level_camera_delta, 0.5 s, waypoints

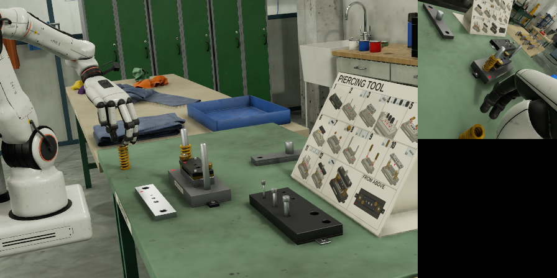R -296 369 1588, 2 100 -3, 67 -4 -74, 58, tips 21 27 176, 34 106 178, 9 106 177, -14 57 93, -31 56 84. Base. Camera 469, -2 24 97, 100 9 0

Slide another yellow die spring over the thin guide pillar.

R499527500500500500488t500506500i500492500m500493500r500500500l501500500 B500500500
